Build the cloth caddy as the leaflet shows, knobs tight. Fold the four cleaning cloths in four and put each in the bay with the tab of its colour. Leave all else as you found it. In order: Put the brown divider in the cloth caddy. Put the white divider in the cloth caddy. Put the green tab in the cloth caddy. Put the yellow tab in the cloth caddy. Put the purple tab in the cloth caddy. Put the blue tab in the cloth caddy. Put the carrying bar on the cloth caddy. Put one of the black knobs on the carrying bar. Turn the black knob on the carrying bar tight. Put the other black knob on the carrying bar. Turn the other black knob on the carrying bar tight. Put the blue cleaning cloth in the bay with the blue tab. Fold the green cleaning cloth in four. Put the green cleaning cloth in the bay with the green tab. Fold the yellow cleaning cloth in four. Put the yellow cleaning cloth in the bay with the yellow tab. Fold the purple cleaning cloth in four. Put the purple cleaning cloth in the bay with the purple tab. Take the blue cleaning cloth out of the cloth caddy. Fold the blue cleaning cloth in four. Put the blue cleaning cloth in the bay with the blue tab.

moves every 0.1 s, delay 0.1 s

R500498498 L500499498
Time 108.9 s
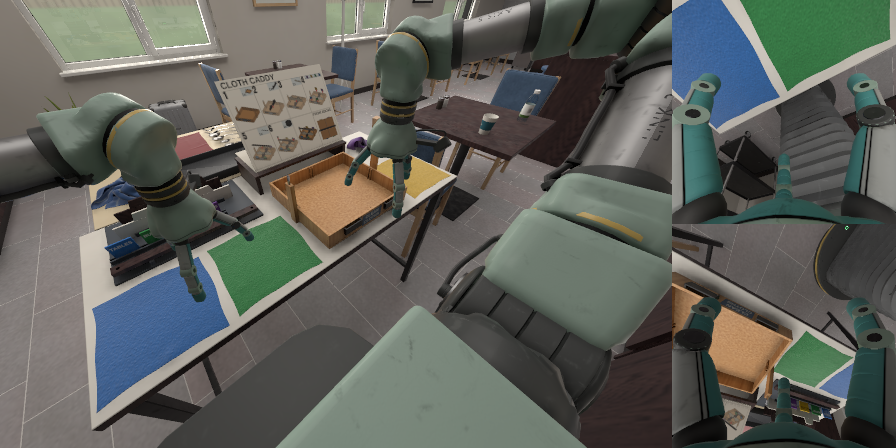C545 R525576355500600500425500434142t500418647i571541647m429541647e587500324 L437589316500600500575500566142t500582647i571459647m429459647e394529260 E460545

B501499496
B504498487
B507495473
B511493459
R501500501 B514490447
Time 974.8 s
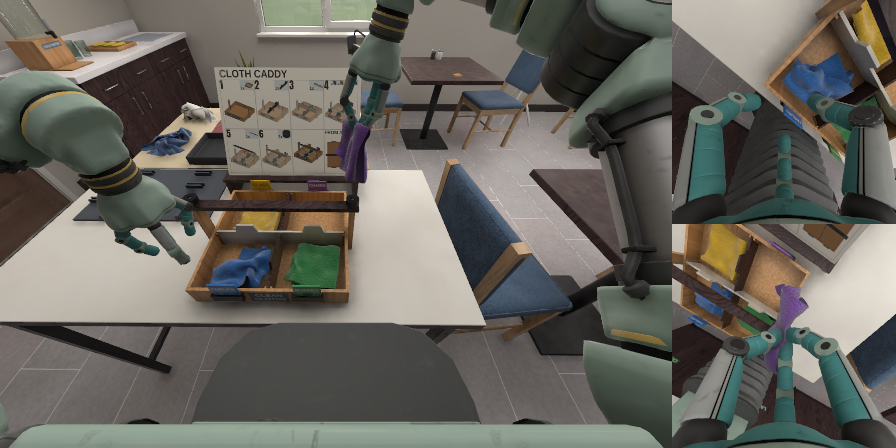C549 R515554370479598500598521499003t500489647i509505649m496505646e568509313 L425587314500600500527500596060t500538646i533481646m467481646e368534274 E500548

hold
hold
hold
R498501498
R493503498
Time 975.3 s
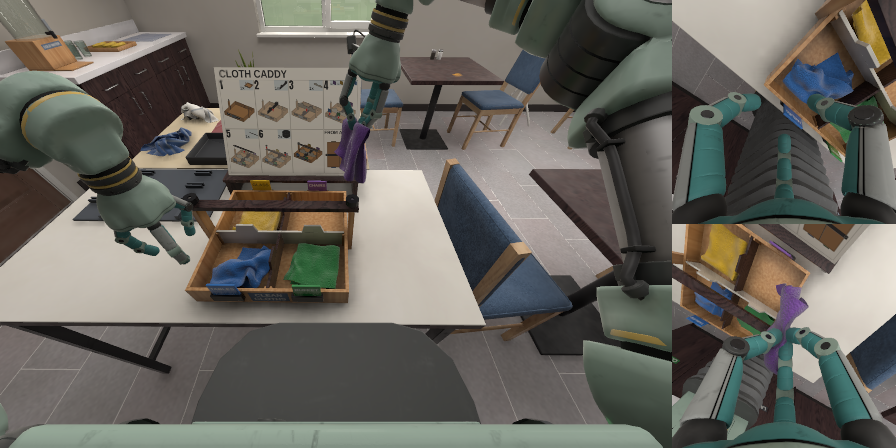C549 R515554370479598500598521499003t500489647i509505649m496505646e568509313 L425587314500600500527500596060t500538646i533481646m467481646e368534274 E500548

R486507498
R479510499
R474512499
R470514499
R468516499
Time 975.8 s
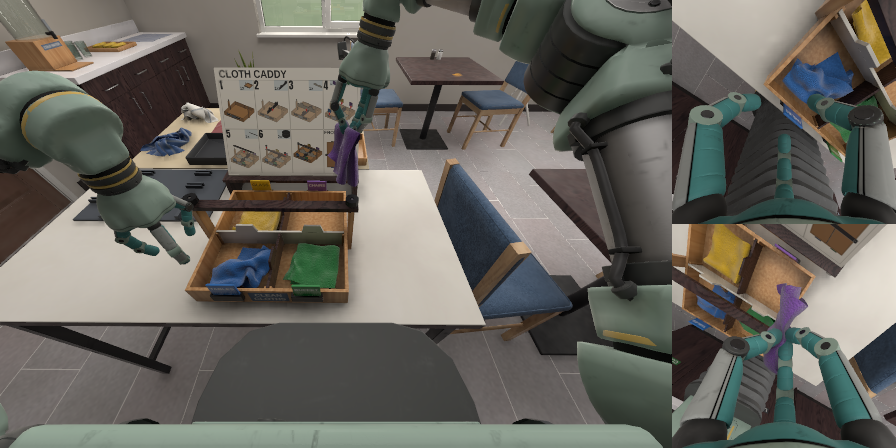C549 R509557370479598500598521499003t500489647i509505649m496505646e564511314 L425587314500600500527500596060t500538646i533481646m467481646e367534274 E500548

R466517498
R466517499
R466517499
R467518499
R468518499
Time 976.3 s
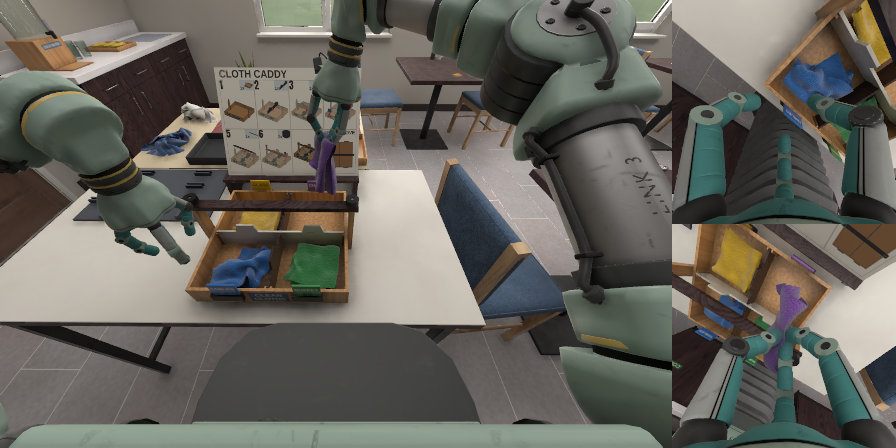C549 R495564371479598500598521499003t500489647i509505649m496505646e552516317 L425587314500600500527500596060t500538646i533481646m467481646e368534274 E500548

R472520498
R475521498
R479523498
R481524498
R483524498
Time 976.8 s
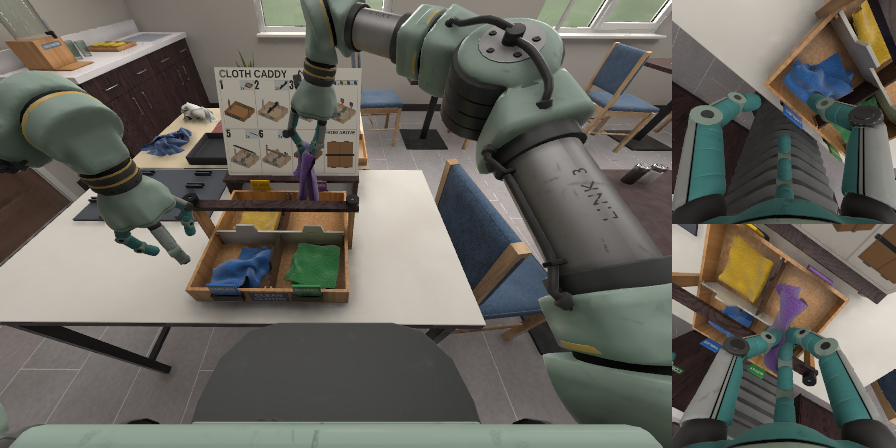C549 R484572371479598500598521499003t500489647i509505649m496505646e544521318 L425587314500600500527500596060t500538646i533481646m467481646e368534274 E500548

R484524498
R485522498
R487520498
R489517498
R492513498
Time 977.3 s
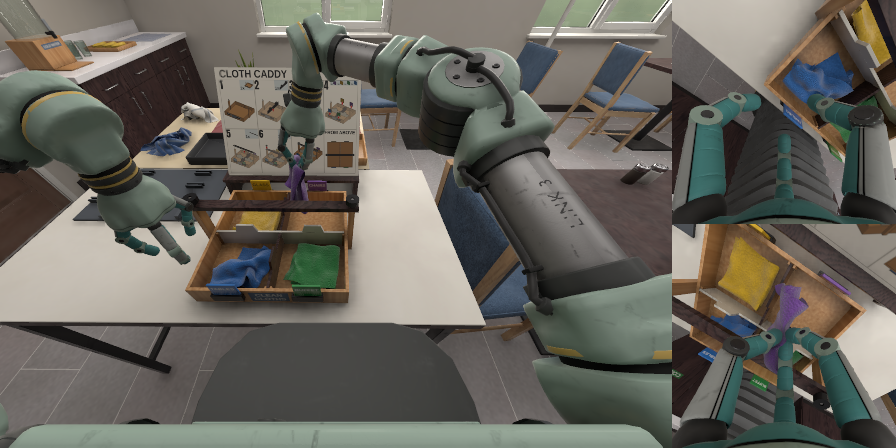C549 R478581371479598500598521499003t500489647i509505649m496505646e539527319 L425587314500600500527500596060t500538646i533481646m467481646e368534274 E500548

R496508498
hold
hold
hold
hold
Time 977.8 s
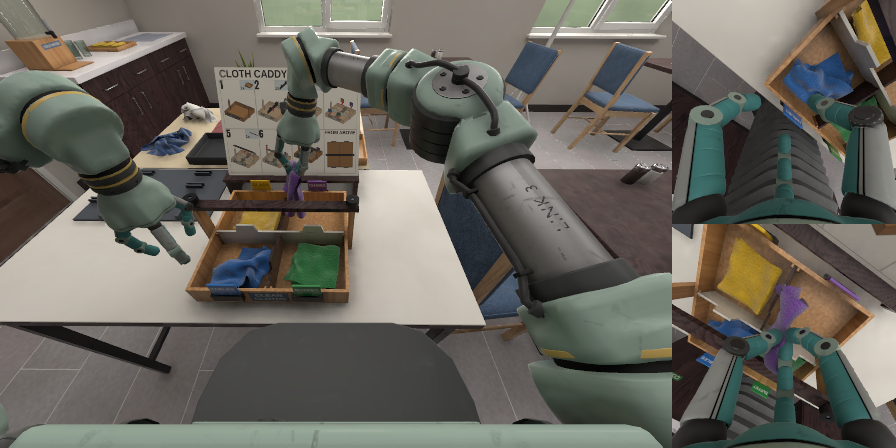C549 R476584371479598500598521499003t500489647i509505649m496505646e538528319 L425587314500600500527500596060t500538646i533481646m467481646e368534274 E500548

hold
R501499498
hold
R502501498
R503503498
R505507498
R507511498
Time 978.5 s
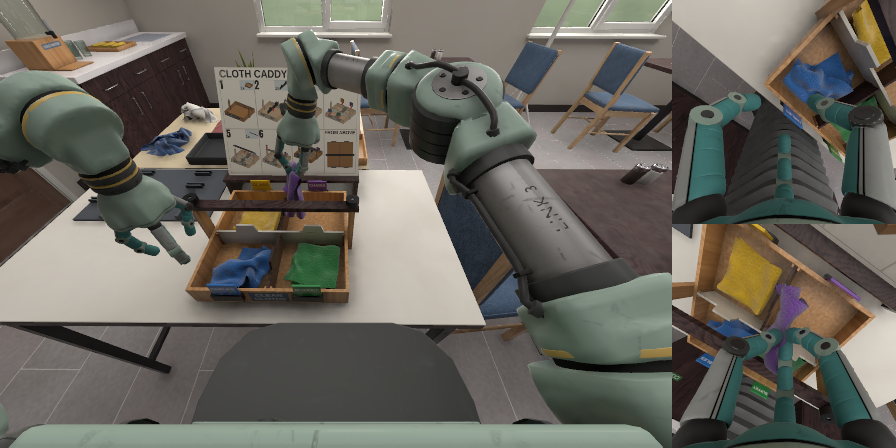C549 R476585371479598500598521499003t500489647i509505649m496505646e538529320 L425587314500600500527500596060t500538646i533481646m467481646e368534274 E500548

R508514498
R508517498
R506518498
R504518498
R502517498
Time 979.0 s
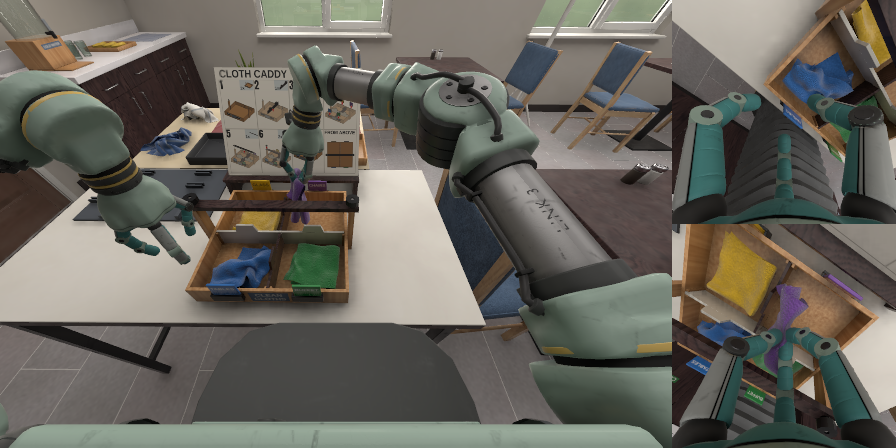C549 R478591371479598500598521499003t500489647i509505649m496505646e541531321 L425587314500600500527500596060t500538646i533481646m467481646e368534274 E500548

R500517498
R498517498
R497515498
R495514498
R494513498
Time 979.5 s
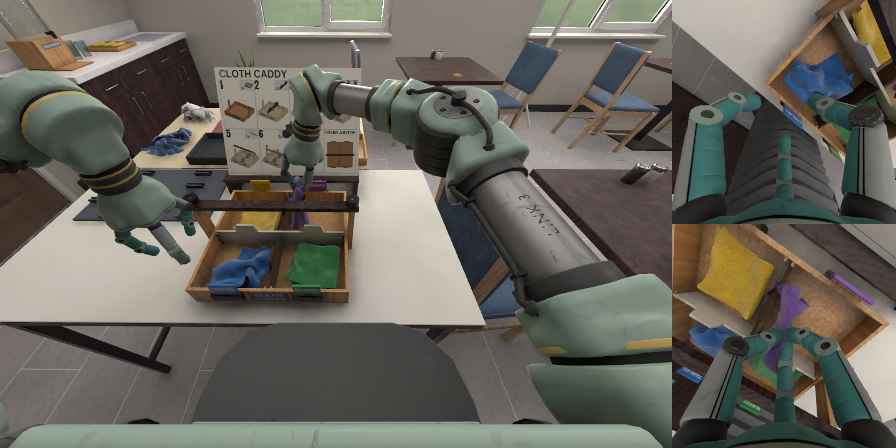C549 R477598371479598500598521499003t500489647i509505649m496505646e541536322 L425587314500600500527500596060t500538646i533481646m467481646e368534274 E500548

R495512498
R498511498
R503511498
R508511497
R512510497
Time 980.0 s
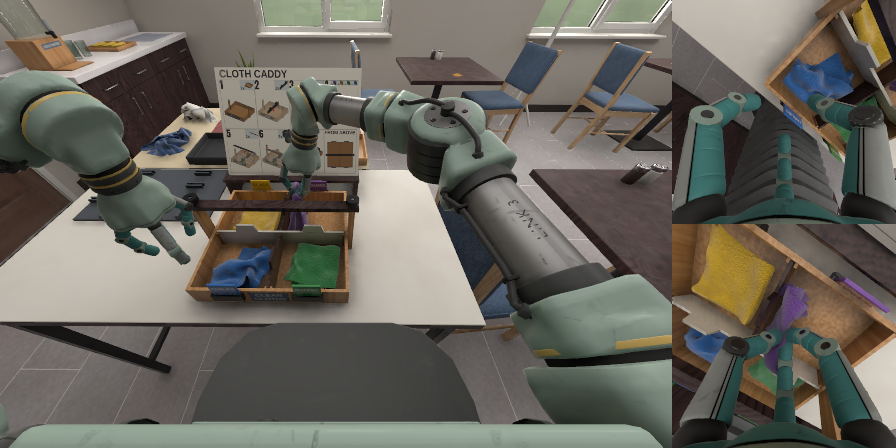C549 R476603371479598500598521499003t500489647i509505649m496505646e541539322 L425587314500600500527500596060t500538646i533481646m467481646e368534274 E500548

R515509497
R517508498
R518509498
R518510498
R518511498
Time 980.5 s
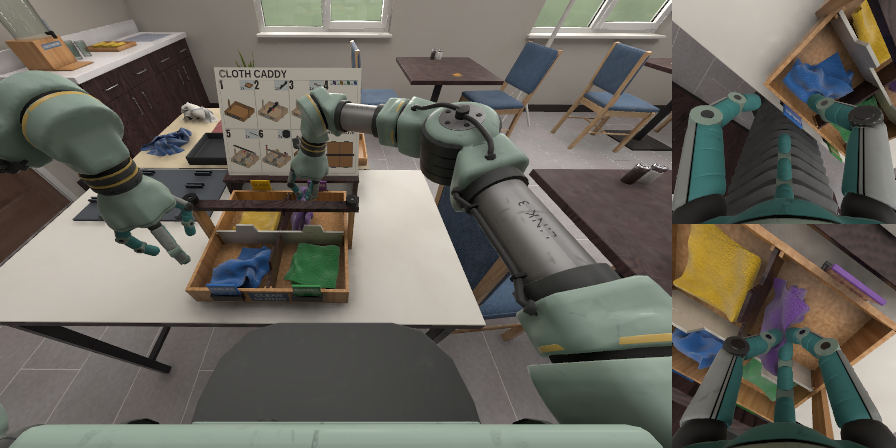C549 R482607370479598500598521499003t500489647i509505649m496505646e547541323 L425587314500600500527500596060t500538646i533481646m467481646e368534274 E500548

R518512498
R519512498
R518512498
R518512498
R517513498
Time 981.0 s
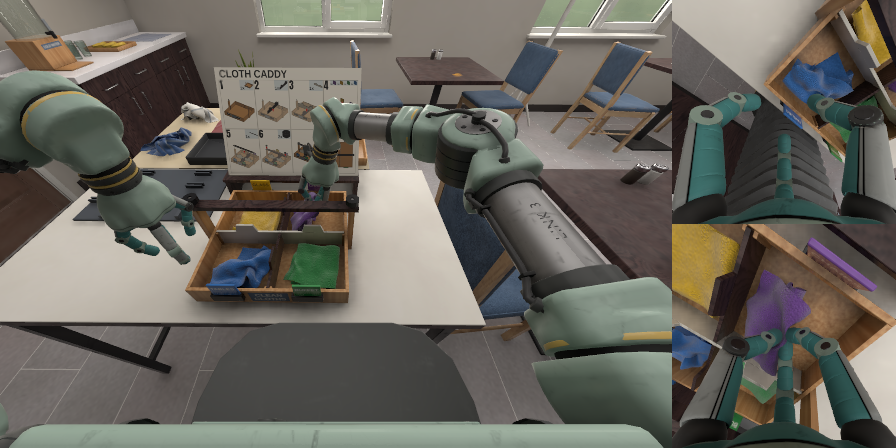C549 R488612370479598500598521499003t500489647i509505649m496505646e553543324 L425587314500600500527500596060t500538646i533481646m467481646e368534274 E500548

R516514498
R514514498500500499500
R513514498
R512514498
R512514499
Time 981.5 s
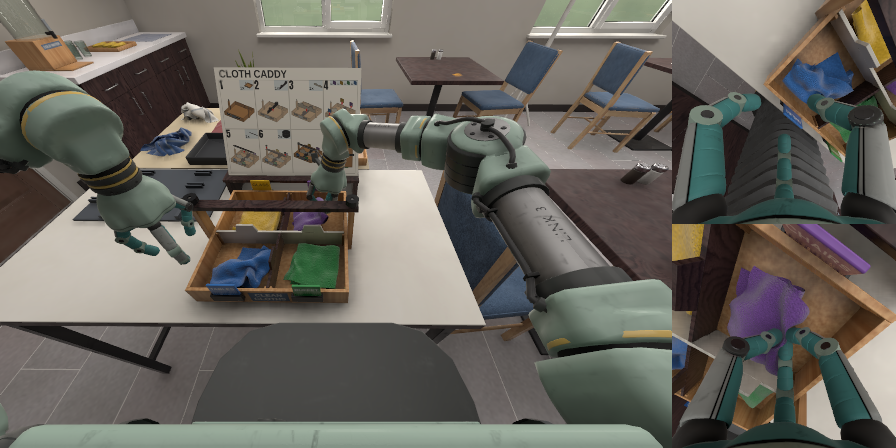C549 R493618370480598500598520499003t500489647i509505649m496505646e558546324 L425587314500600500527500596060t500538646i533481646m467481646e368534274 E500548

R511513498500500499500
R511512499
R509510498
R508508499
hold
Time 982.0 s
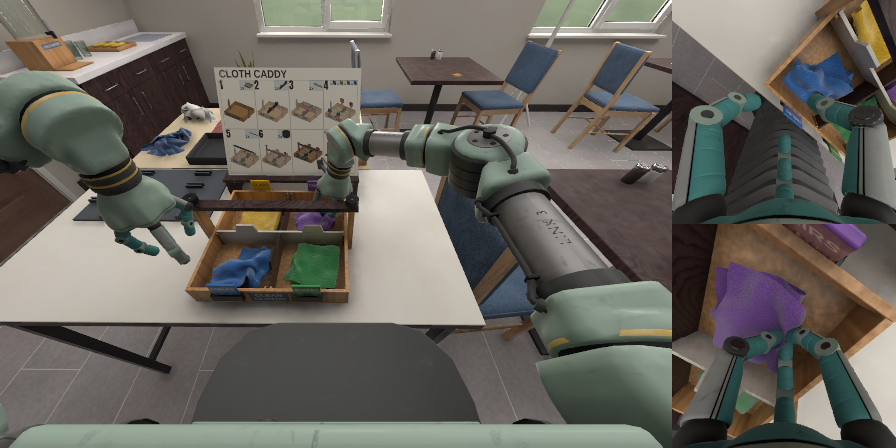C549 R497623370481598500598519499002t500489647i509505649m496505646e560549324 L425587314500600500527500596060t500538646i533481646m467481646e368534274 E500548

hold
hold
hold
R501500499500500498500
R502501499500500495500t500519489i475486481m519487485
R501502499500499490500t500503496i493496493m501497496
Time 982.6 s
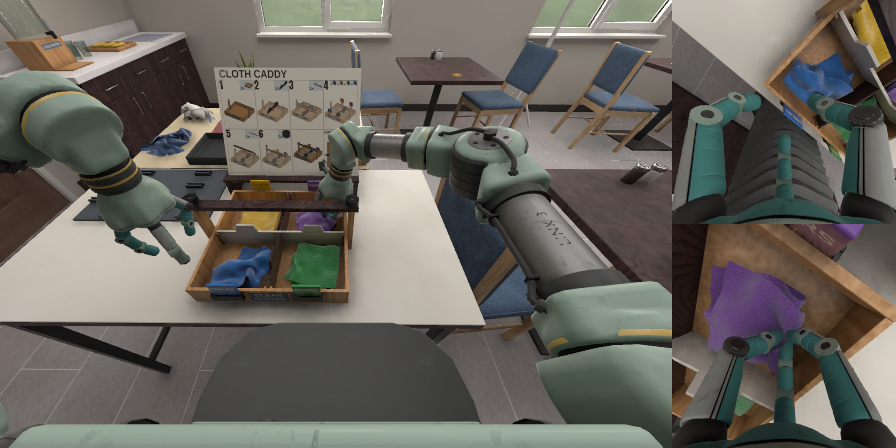C549 R497624370482598500598518499003t500489647i509505649m496505646e559549324 L425587314500600500527500596060t500538646i533481646m467481646e368534274 E500548

R501501500500499487500t500500499i499500497m496500500
R501498501500500487500t500490500i509506498m486505501
R501493501501500488500t500495500i506504499m489503502
R501489501t500488500i512507500m485506501
R502486500500500495500t500497500i504502500m496502500
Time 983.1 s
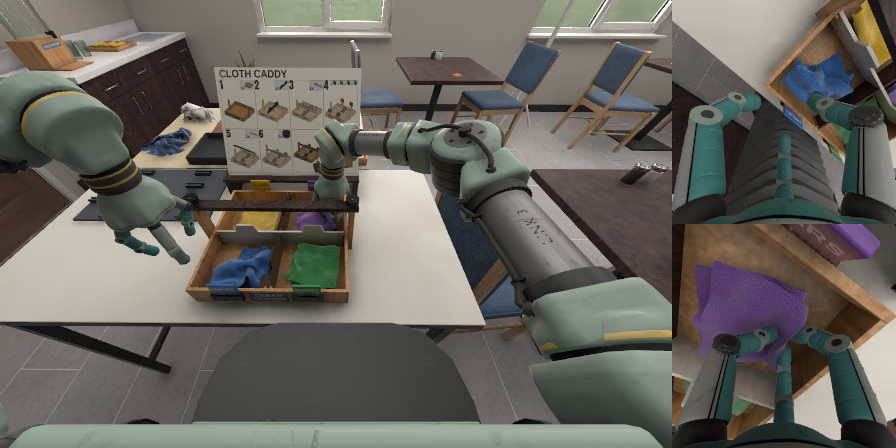C549 R498624371496600500600504499019t500482646i515509646m485508646e551547324 L425587314500600500527500596060t500538646i533481646m467481646e368534274 E500548

R502484500500500497500t500490500i509505501m492505500
R503483499t500491500i508504501m493505500
R503481499
R504478499i504502500
R505475500
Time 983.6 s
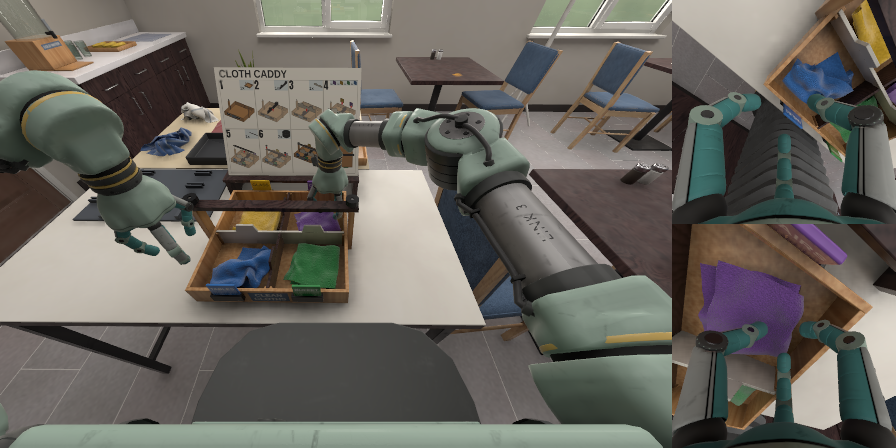C549 R498618371500600500600500500044t500470647i526515647m474515647e548543323 L425587314500600500527500596060t500538646i533481646m467481646e368534274 E500548

R505473500
R505469500
R504466500500500501500
R504463500500500502500
R503460500500500503500
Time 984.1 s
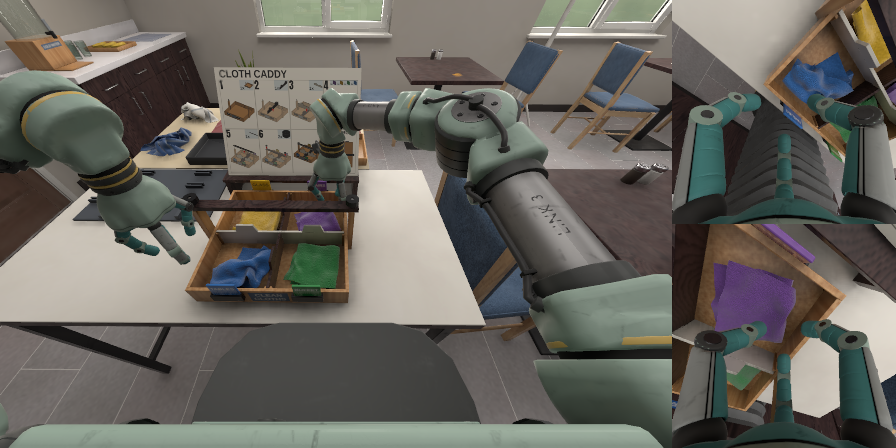C549 R500606372499600500600501500046t500469647i527515647m473515647e550535323 L425587314500600500527500596060t500538646i533481646m467481646e368534274 E500548

R504457499500500503500
R505454499500500504500
R506452498500500504500
R506451497500500505500
R506452497500500505500
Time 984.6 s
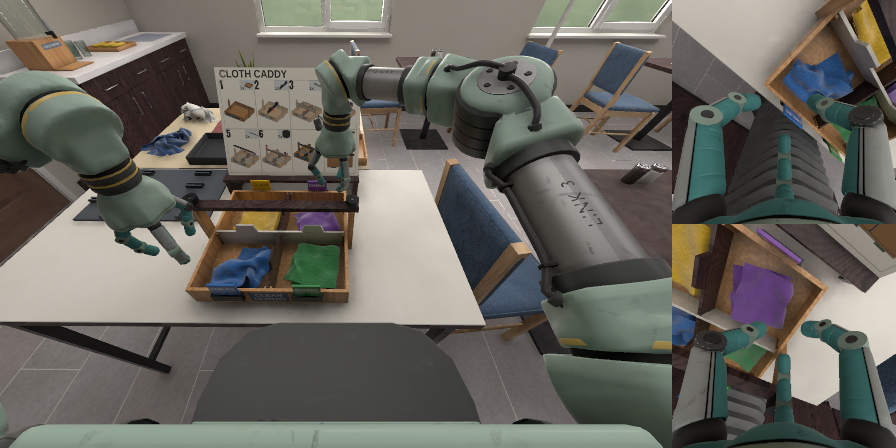C549 R501592372495600500600505500046t500469647i527515647m473515647e552528321 L425587314500600500527500596060t500538646i533481646m467481646e368534274 E500548

R505455497500500505500
R505463497
R504471498
R503482498500500501500
R502489498500500501500
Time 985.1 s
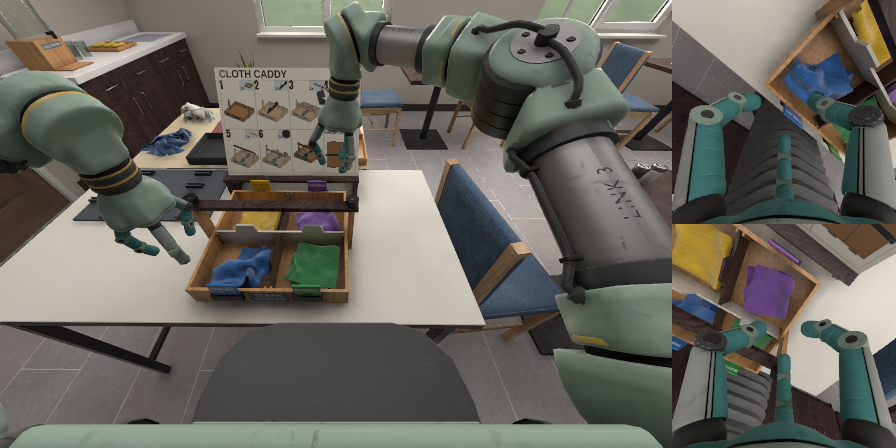C549 R502577372490600500600510500046t500469647i527515647m473515647e555520319 L425587314500600500527500596060t500538646i533481646m467481646e368534274 E500548

hold
hold
hold
hold
R506498496500501500500 L502499499500499500500
R512497493500503500500t500499500i501501500m499501500 L502500500500498500500m501500500
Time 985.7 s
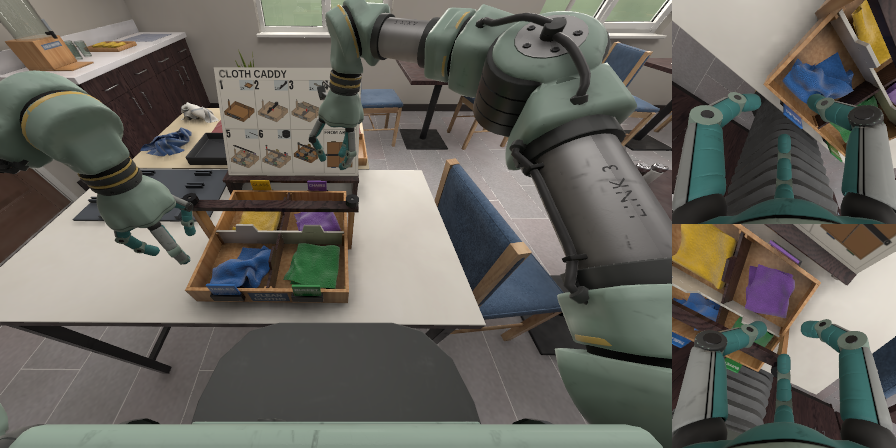C549 R502575372490599500599510499046t500469647i527515647m473515647e555518318 L425587314500600500527500596060t500538646i533481646m467481646e368534274 E500548

R521495490500505500500 L503502501500496501500t500496499i495503499m506503499
R529493487500508499500t500498500i502501500m498501500 L503503502501494501500t500498500i498500500m501500500
R536491484500510499500 L504504503501492502500t500495499i493503499m507504499
R541490481500512499500t500498500i502501500m498501500 L504505504501491502500t500500501i500500501m499499501
R545490479500513499500 L504507505501489502500t500498500i497502500m504502500
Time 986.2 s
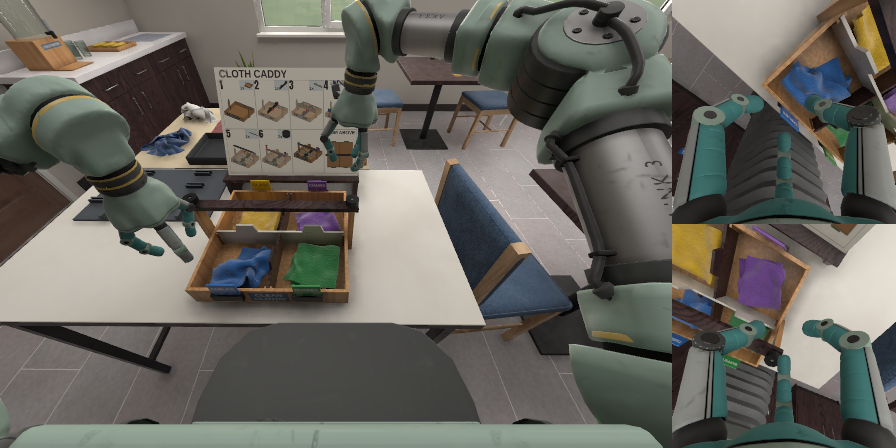C549 R512573368491600501599509490050t500467647i529516647m471517647e568515316 L426588315499600500520500598051t500534646i529483646m472484646e369534276 E500548

R547489478500513499500t500498500i502501500m498501500 L505508506501488502500t500501501i501500501m499499501
R548489478500514499500 L505509506500487502500i501499500m499499500
R548489478499514498500t500498500i502501500m498501500 L505509507500487502500t500500501i500500501m499500500
R547491476499514498500 L505508507501487502500t500499500i501500500m499500500
R545493474499514498500 L505509507501487502500i499500500m501501500
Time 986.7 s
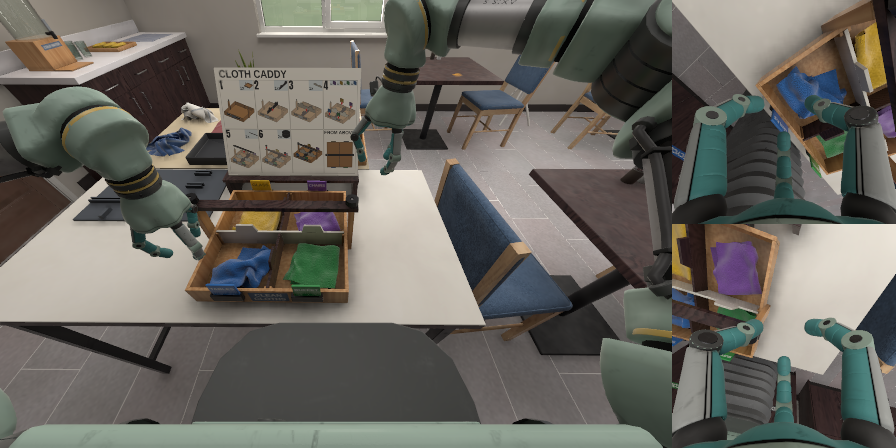C549 R530570360493600502596508472056t500464647i531518647m469518647e585511309 L427592318496600500503500600052t500535647i529483647m471483646e370536280 E500548

R542496471499516499500 L505509506501486502500t500498500
R538500468499518499500 L505509506501486502500t500499500i499500500
R535503466499519499500 L505509506501486502500t500495499i495504499m505503499
R533505464499520499500 L505508507501487502500t500498500i498501500m501500500
R532506463499520499500 L505509507501487502500t500495499i495503499m505503499
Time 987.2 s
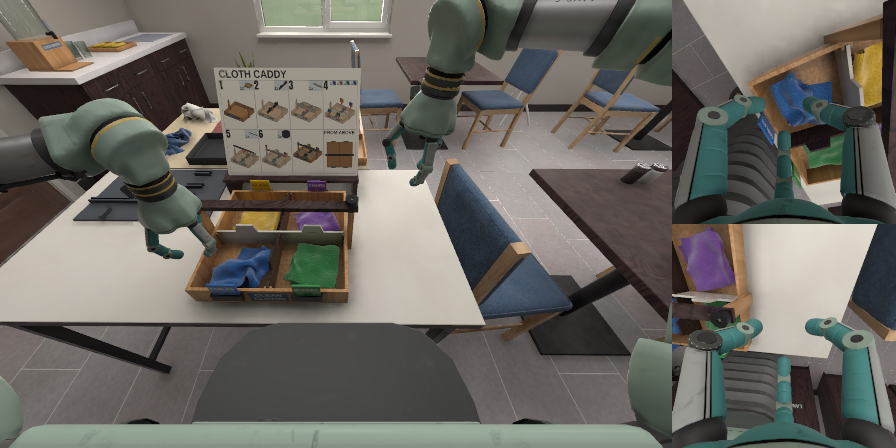C549 R542570350494600503588506454056t500464647i531518647m469518647e598510303 L428595321494600501487499599046t500531646i527485646m474485646e372537283 E500548

R531507462498520499500t500499500 L505509507501487502500t500500501i500500501m500500501
R531507462498520499500 L505510506501487502500
R531507462498520499500 L504511505501488502500t500501500
R531507463498520499500 L503513504501489502500
R531507463499519499500i501501500m499501500 L502514504501490502500t500499500i499500500
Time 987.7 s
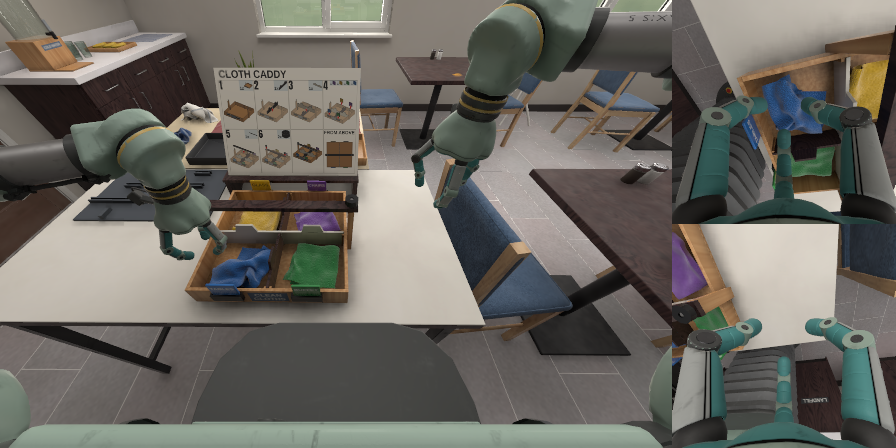C549 R555573335496600502571504430057t500463647i531518647m469518647e614512291 L430600324491600500470497595044t500530647i526485647m474485647e374540288 E500548

R530507463499519499500 L501515503501491501500t500499500
R530507462499519499500 L501516503501492501500i498501499m502501499
R530507462498520499500 L501516503501492501500t500499500i499501500m501500500
R531507463498520499500t500499500 L501516503501493501500i498501499m502501499
R530508464498520499500 L501515503501493501500i500501500m501500500
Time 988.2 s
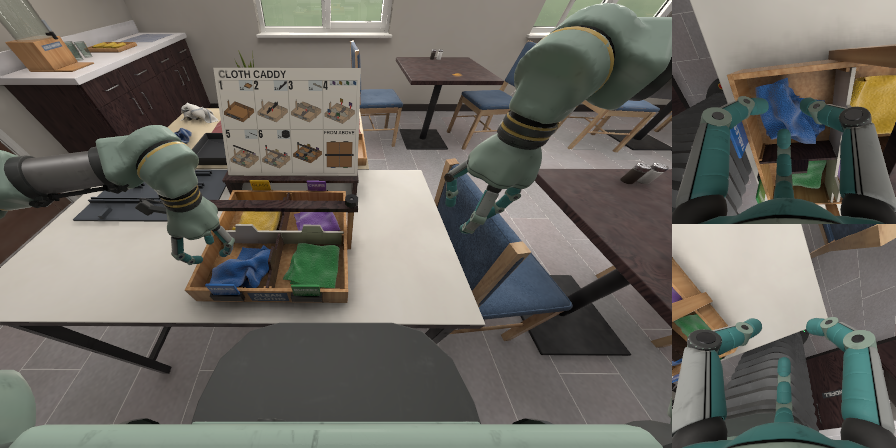C549 R565575323498600502554503416059t500463647i532519647m468519647e624515282 L430606325490599500460496592042t500529647i525485647m475485647e375542289 E500548

R529507464499520499500 L501515502501493501500t500499500i499501500m501501500
R526506467499518498500 L501512502501494501500i500500501
R524505470499516499500 L500511501501495501500
R519504475499513499500 L500508501500496501500
R515503480499510499500 L500506501500497501500
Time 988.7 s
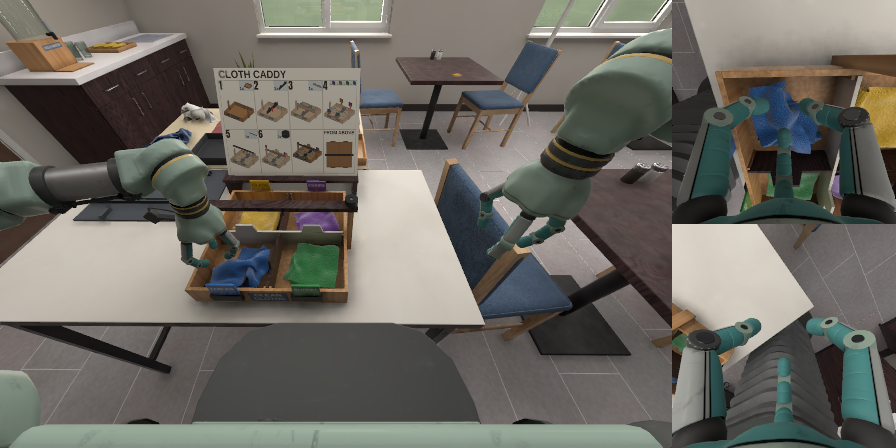C549 R576579310499600501530501405059t500462647i532519647m468519647e635522269 L430612327488599500453494588040t500528647i524486647m476486647e376546291 E500548

R509502487 Li500500499
hold
hold
hold
hold
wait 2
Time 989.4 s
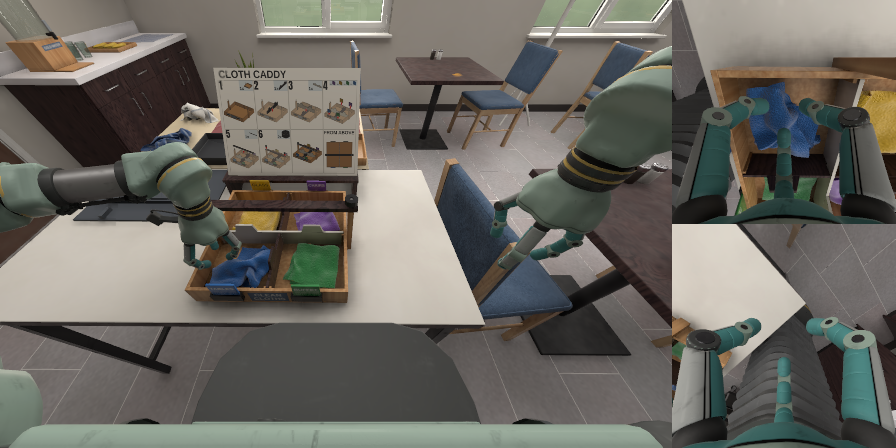C549 R579579306500600500525500403059t500462647i532519647m468519647e636524266 L430613327488599500451494587040t500528647i524486646m476486647e377547292 E500548

R499498500
hold
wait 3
L499502498
L499506498t500499500m501500500
L499511498m500499500
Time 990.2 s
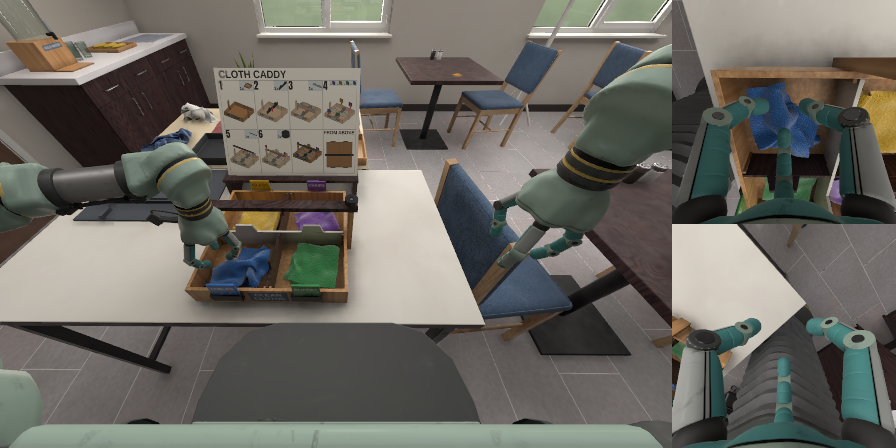C549 R579579307500600500525500403059t500462647i532519647m468519647e636524266 L430613327488599500451494587040t500528647i524486646m476486647e377547292 E500548

L498515499m501500500
L498519499i499501500
L497521498m500501500
L498520498
L498517498
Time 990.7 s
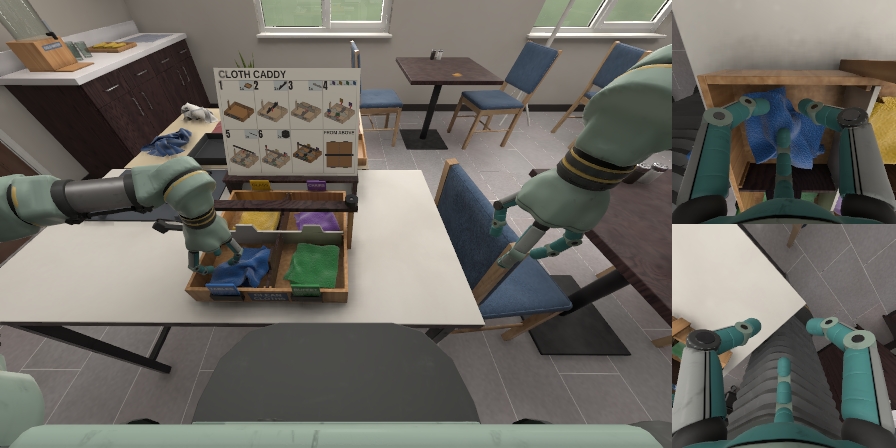C549 R579579307500600500525500403059t500462647i532519647m468519647e636524266 L429620327487599500451494587038t500527647i523487646m477487646e377551292 E500548

L499514499
L499511499
L499508499
L499505499
L499503499
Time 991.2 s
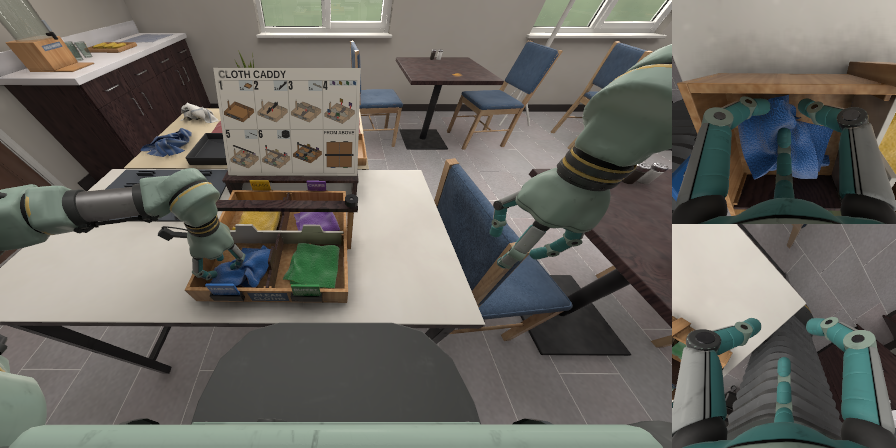C549 R579579307500600500525500403059t500462647i532519647m468519647e636524266 L429625327488599500451494587038t500527647i523487646m477487646e377553292 E500548

Lm500499500
hold
hold
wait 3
Lt500498499i498501499m502501499
Lt500491497i489506496m511506496
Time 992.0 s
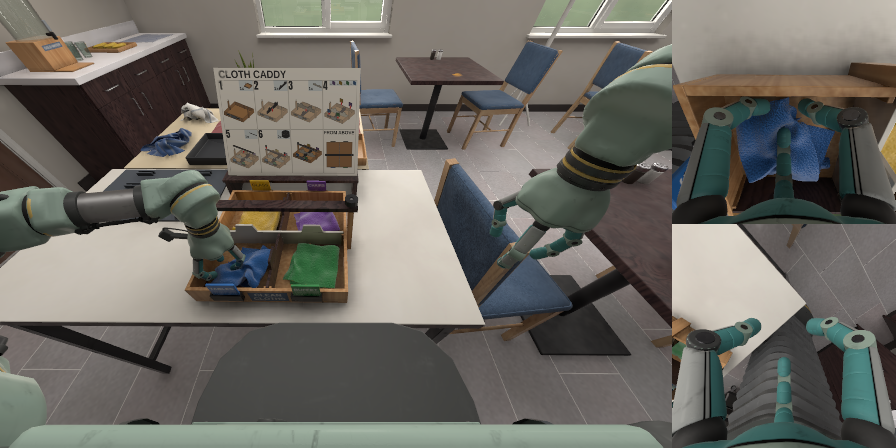C549 R579579307500600500525500403059t500462647i532519647m468519647e636524266 L429625327488599500451494587037t500527646i523487646m477487646e376554292 E500548

Lt500497499i497502499m503502499
Lt500491497i489506495m511507495
Lt500502501i502499501m498499501
Lt500498500i498501500m502501500
Lt500494498i492504497m508504497
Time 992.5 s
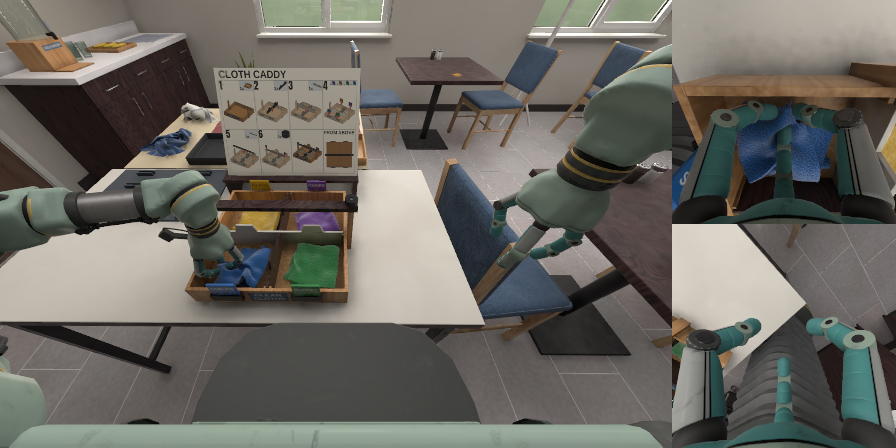C549 R579579307500600500525500403059t500462647i532519647m468519647e636524266 L429625327488599500451494587023t500521645i516491644m484491644e377554292 E500548

Lt500485493i482510490m518510490
L500499499t500483492i480511488m520511488
Li484509490m517509490
Lt500489495
L500500499t500489495i484509491
Lm517507490
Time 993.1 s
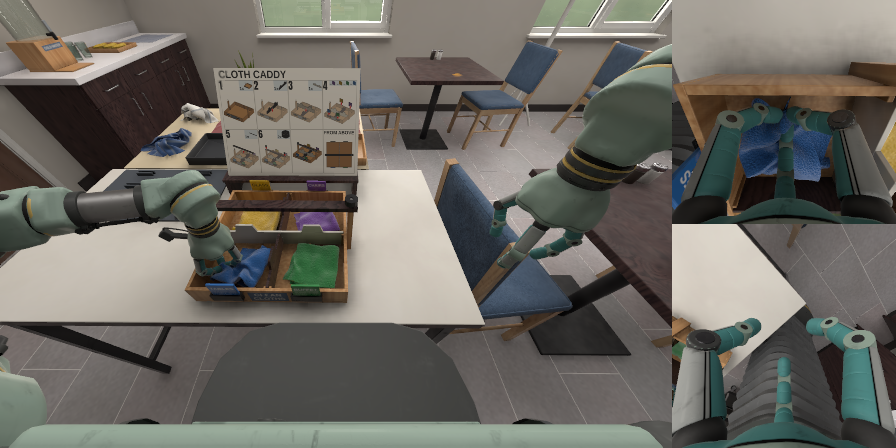C549 R579579307500600500525500403059t500462647i532519647m468519647e636524266 L429625327488599500451494587005t500512643i509495642m490498642e376554292 E500548

Lt500488494m518507490
Li483509489
Lt500487493m519507489
Li483510489
hold
hold
Lt500486493
hold
Li482510489
Lm520508488
Lt500486492i482510488
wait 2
L501497499
L502493498500500499500
L503488498500501499500
L504483498500501498500
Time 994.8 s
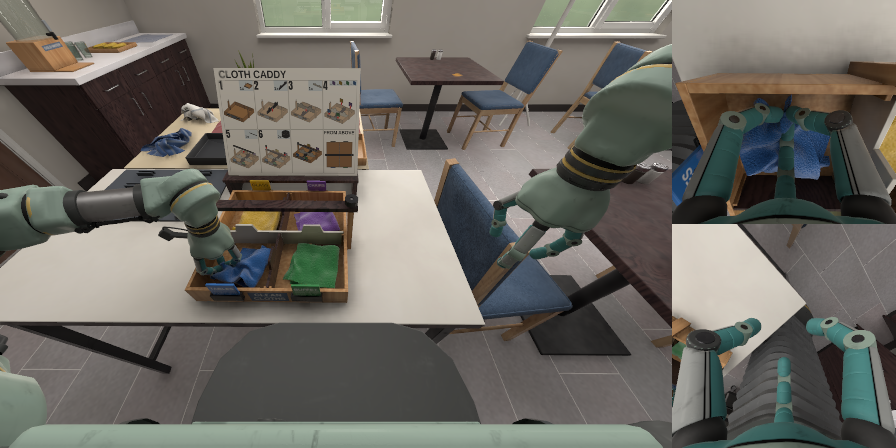C549 R579579307500600500525500403059t500462647i532519647m468519647e636524267 L429624327488599500451494587005t500511644i509495642m490499643e377553292 E500548

L505477499500502498500
L506473499500502498500e501484501
L506470498500502498500
L507468498500503498500
L507465498500504497500i482511488
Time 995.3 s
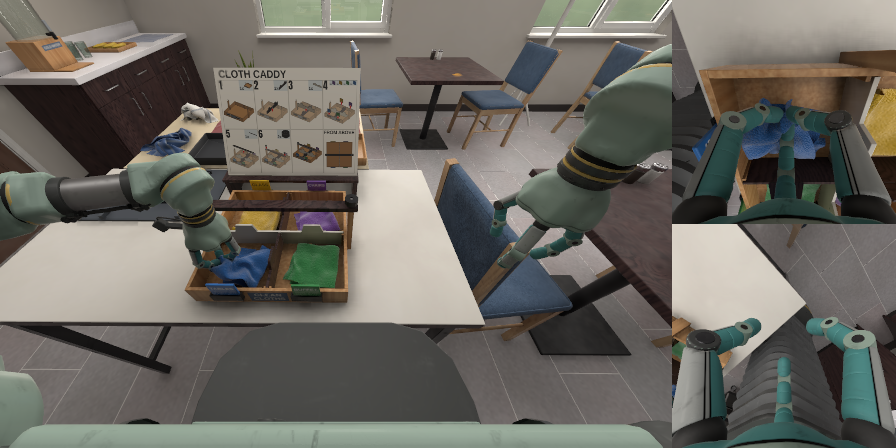C549 R579579307500600500525500403059t500462647i532519647m468519647e636524266 L431616326490600500453495588005t500511644i508495642m490499643e376549292 E500548

L507462498499506496500
L507459497499507496500t500485492
L507457497499508496500i481511487
L507455497500508496500m521507487
L507455497500508496500
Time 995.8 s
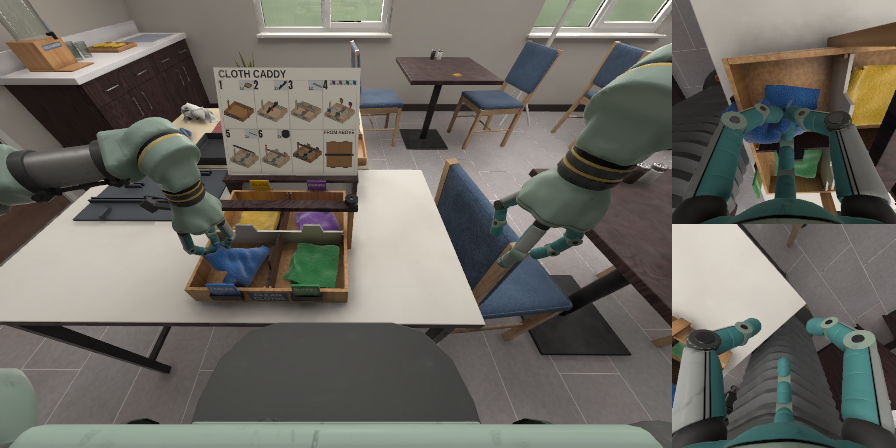C548 R577579308500600500524500403059t500462647i532519647m468519647e634524267 L433602329495600500462498592005t500511644i508495643m490499643e375542295 E500548

L507454497500508496500t500485491
L506454497499508496500
L504454496499508497500
L502453496500508498500
L500453495500508499500
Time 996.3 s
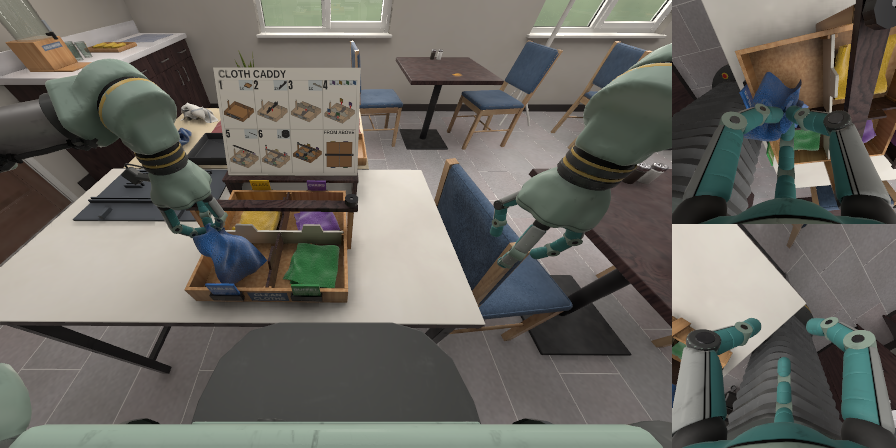C548 R577579308500600500524500403059t500462647i532519647m468519647e634524267 L435585329500600500472500596004t500511644i508495643m490499643e375534294 E500548

L499452495500508500500
L498452494500508500500
L497452495500508500500
L497455495500508500500
L497458496500507500500
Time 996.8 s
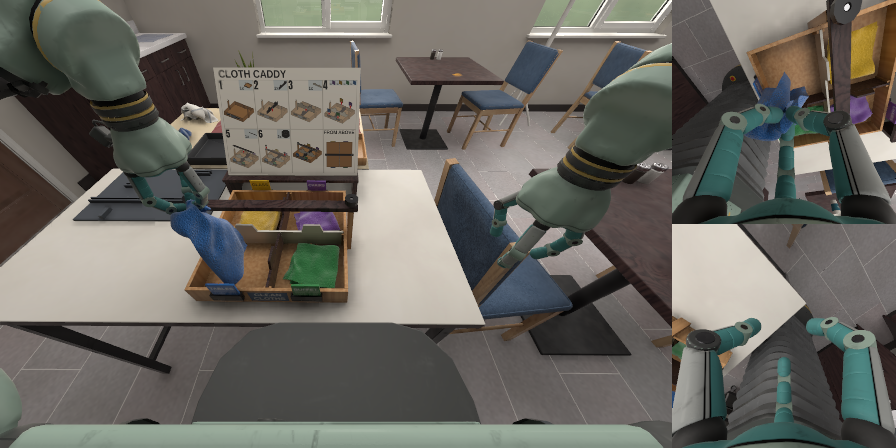C548 R577579308500600500524500403059t500462647i532519647m468519647e634524267 L435567327500600500482500598004t500511644i508495643m490499643e376524292 E500548

L498465496500506500500
L499472496
L499481497
hold
L499495499500501500500
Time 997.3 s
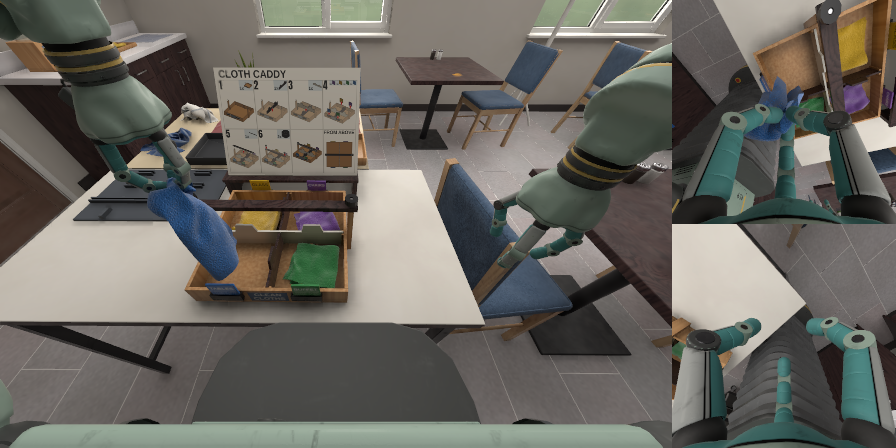C548 R577579308500600500524500403059t500462647i532519647m468519647e634524267 L434556326500600500488500599004t500511644i508495643m490499643e378516289 E500548

hold
L500499499
hold
hold
hold
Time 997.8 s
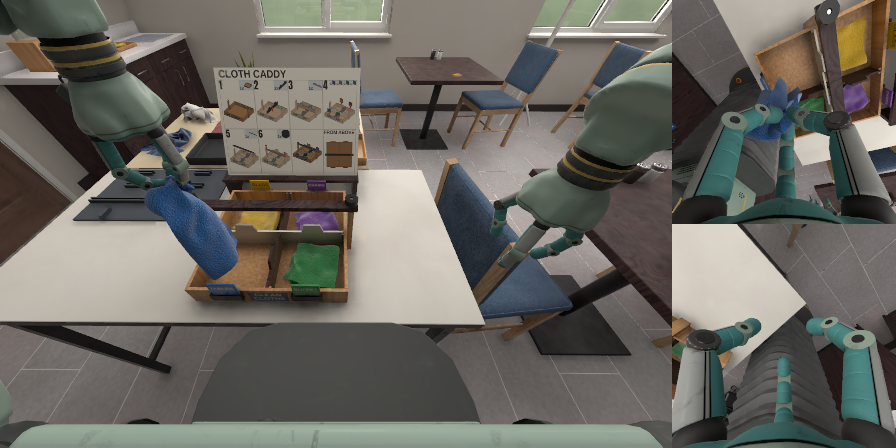C548 R577579308500600500524500403059t500462647i532519647m468519647e634524267 L434555326500600500489500599004t500511644i508495643m490499643e378516289 E500548

hold
hold
hold
hold
hold
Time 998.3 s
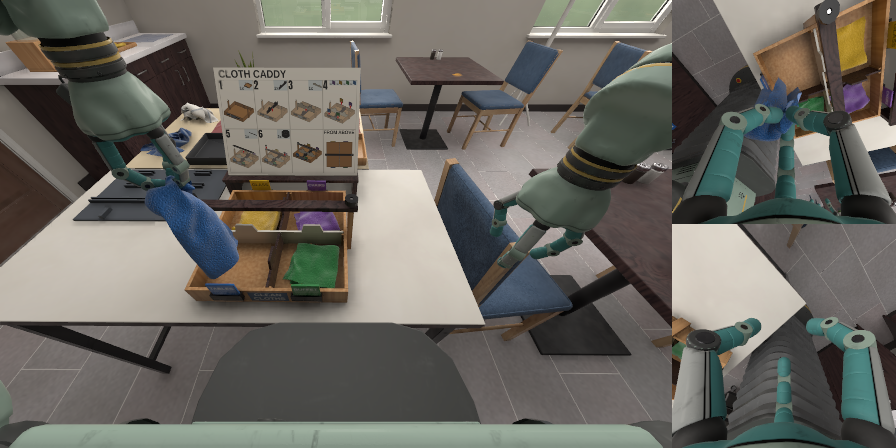C548 R577579308500600500524500403059t500462647i532519647m468519647e634524267 L434555326500600500489500599004t500511644i508495643m490499643e378516289 E500548

hold
hold
hold
hold
hold
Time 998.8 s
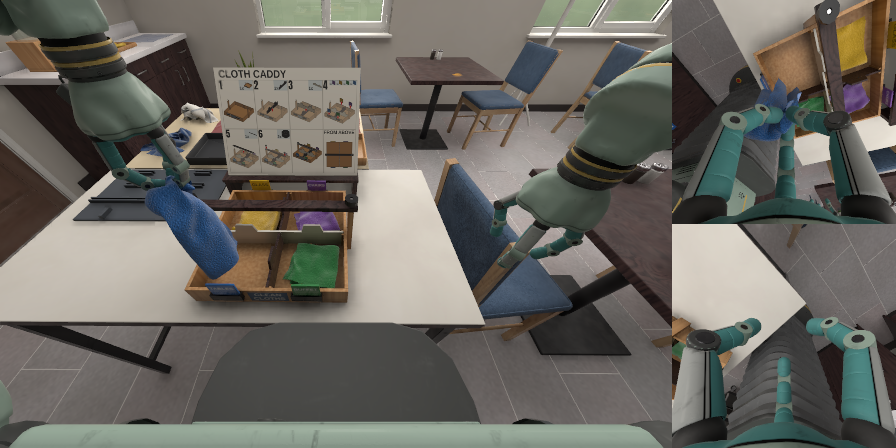C548 R577579308500600500524500403059t500462647i532519647m468519647e634524267 L434555326500600500489500599004t500511644i508495643m490499643e378516289 E500548

hold
hold
hold
hold
hold
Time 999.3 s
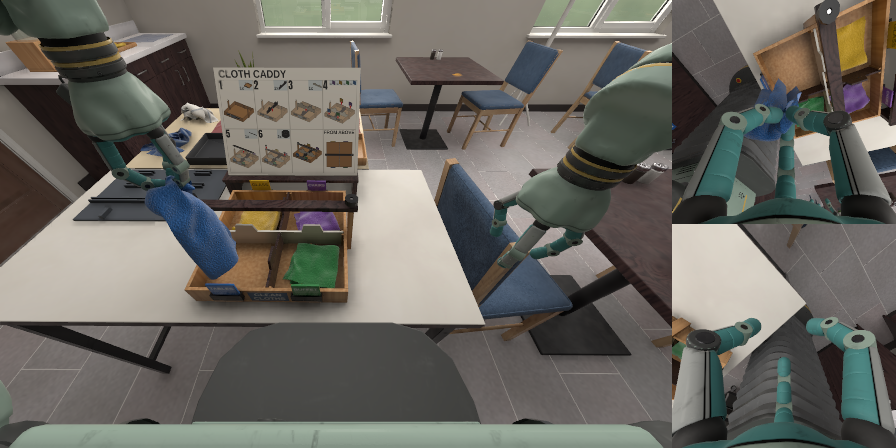C548 R577579308500600500524500403059t500462647i532519647m468519647e634524267 L434555326500600500489500599004t500511644i508495643m490499643e378516289 E500548

hold
L497498498500502500500
L493498498500504500500
L488497497500508500500
L483497497500511500500
